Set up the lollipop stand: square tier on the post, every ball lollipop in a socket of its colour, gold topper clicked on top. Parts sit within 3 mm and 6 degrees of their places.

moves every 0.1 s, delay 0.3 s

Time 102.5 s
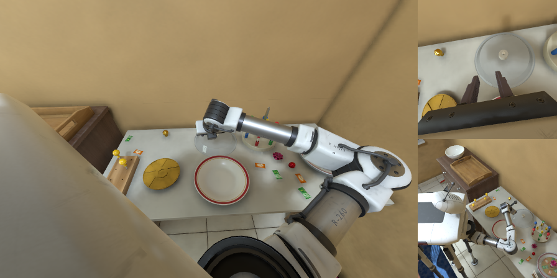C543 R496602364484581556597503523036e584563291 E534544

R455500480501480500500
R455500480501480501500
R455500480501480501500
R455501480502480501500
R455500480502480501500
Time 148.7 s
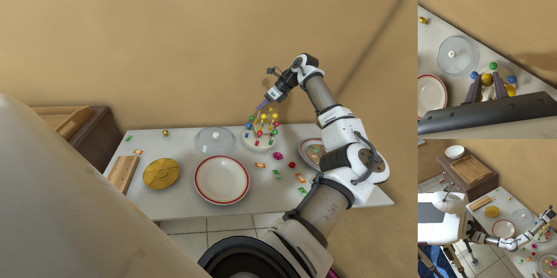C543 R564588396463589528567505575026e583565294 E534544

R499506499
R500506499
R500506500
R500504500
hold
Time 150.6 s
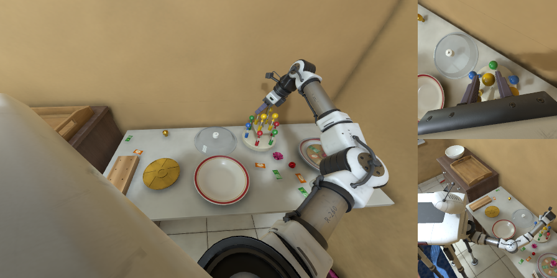C543 R564592395463589528567505574036e583567293 E534544

R472492498502504501500
R461499497502504501500
R452507495503505501500
R447513495503505501500
R444516495503506502500
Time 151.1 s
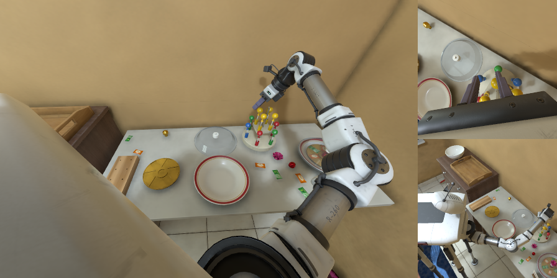C543 R557585395463588530569504573036e583564293 E534544

R443517495503506502500e499509503
R444517495503506502500e497509506
R444517495503505502500
R444517495503505502500
R444518494503506502500
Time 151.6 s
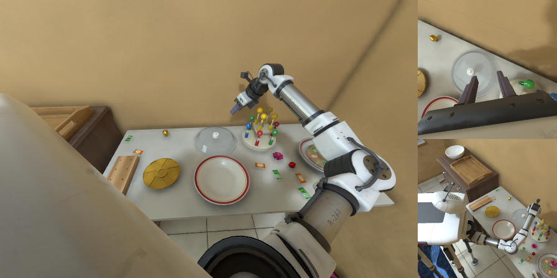C543 R531591393464585538575502566043e585567291 E534544

R444517495503506502500
R444516495503506501500
R444516495503505501500
R444517495503505502500
R445517495503506502500
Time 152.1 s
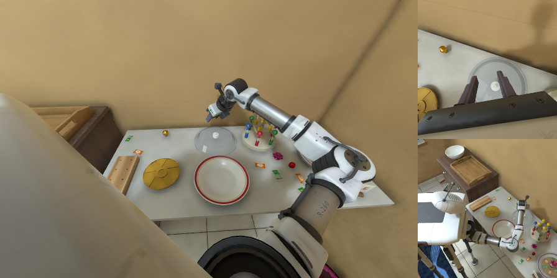C543 R500601391467582547582501557043e579569300 E534544

R444517495503506502500
R444517494503506501500
R445517494503506502500
R447516495503506502500
R450515495503505502500
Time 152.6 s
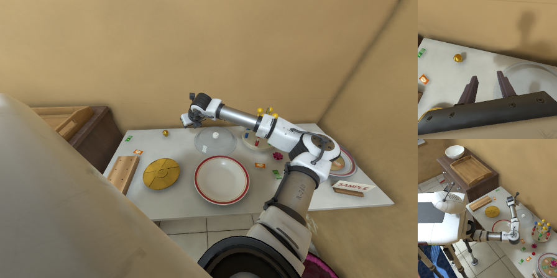C543 R474608389469579553587500550043e568569310 E534544

R460511496502504501500
R472508497
R486504500501501500500
hold
hold
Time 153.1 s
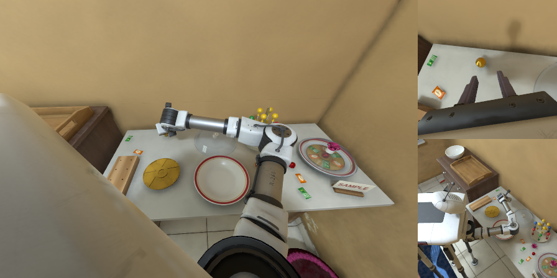C543 R448617387473576559591500541043e548572323 E534544

hold
hold
R497506506
R494513513
R491522520
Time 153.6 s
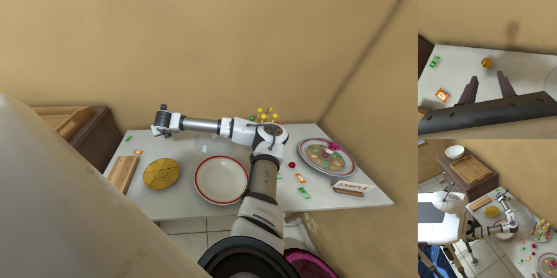C543 R445617387473575560591500541043e547572324 E534544

R489525524
R490523523
R491519519
R493514514
R495510511
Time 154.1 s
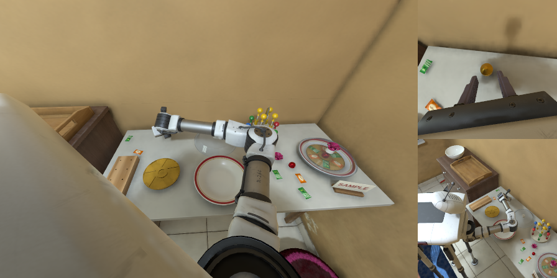C543 R442626395473575560591500541043e542577326 E534544

R497506506
hold
R500500500
R500499500500500500460
R500500501500500500460
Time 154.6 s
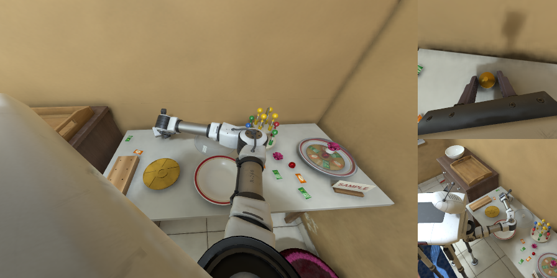C543 R439632401473575560591500541043e536581328 E534544

R500500501500501500460
hold
R500500500500500500469
hold
hold
hold
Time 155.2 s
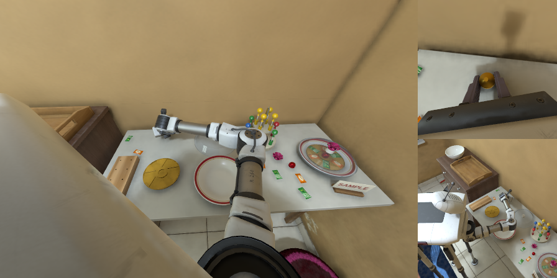C543 R439632401474575560592500540030e536581328 E534544

R500489500
R501478500500501500500
R507470500500502500500
R517471499500504500500
R532472500500505500500
R545473500500506500500
R554476499499507500500
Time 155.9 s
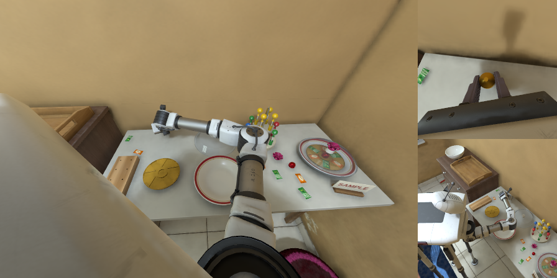C543 R440625401474575560592500539030e537577328 E534544

R557479498499507500500
R557481499500507500500
R557481500500507500500
R557482499500506500500
R558482499500506499500
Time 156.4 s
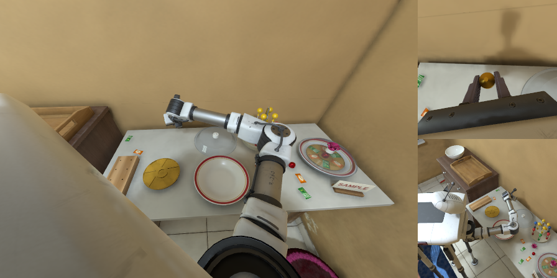C543 R462612400480576562596501529030e553571321 E534544

R557482499500507499500
R557482499499507500500
R557482498499507500500
R558481499500506500500
R557481499500506500500
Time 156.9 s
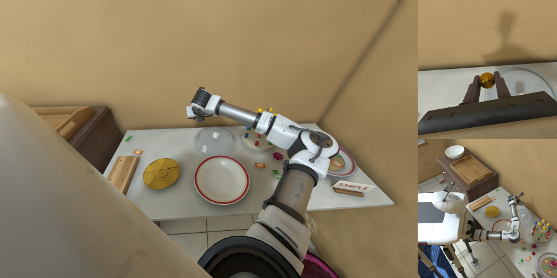C543 R491602399488575565598500518030e570567308 E534544

R557482499500507500500
R557482499500507500500
R557481499500507500500
R558481499500507500500
R558482498500507499500
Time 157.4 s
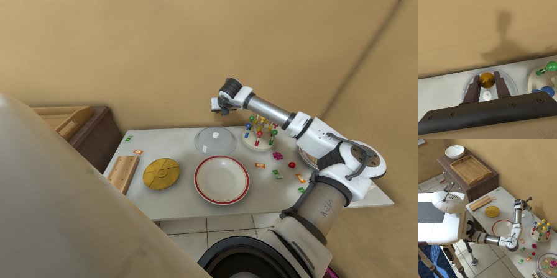C543 R522592398496576565600500506030e584563292 E534544

R558482498500506499500
R557481498500506500500
R555482499500506500500
R551483499500506500500
R541487499500505500500
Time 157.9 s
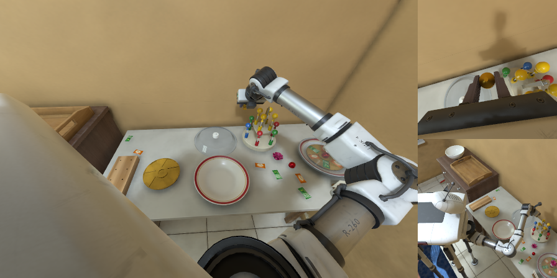C543 R552583397503576565600500495030e590561280 E534544

R529491499500504500500
R515496500
R505498500
hold
hold
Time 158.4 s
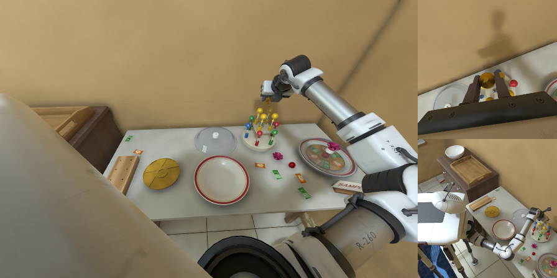C543 R571576396508576565599501487030e592559276 E534544

hold
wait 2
R499502494
R498503489
R498504486
R498504487
